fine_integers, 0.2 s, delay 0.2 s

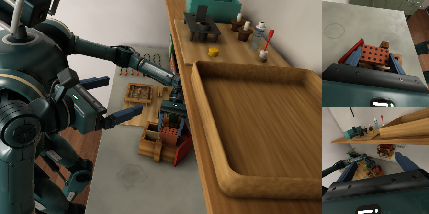R 341 -332 505, 78 62 -13, 61 -79 -7, 110. L 537 -47 138, -22 -71 -67, -95 30 0, 72. Base. Camera 352 -792 822, 14 79 -60, 99 -10 11
34131,-33175,50495,-19622,-6093,-16850,11000,53700,-4723,13827,14155,-19331,6304,7244,0,0,0

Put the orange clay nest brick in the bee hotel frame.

34088,-33169,50514,-19618,-6096,-16856,11000,53706,-4684,11476,14148,-19322,6328,6247,-10,16,0
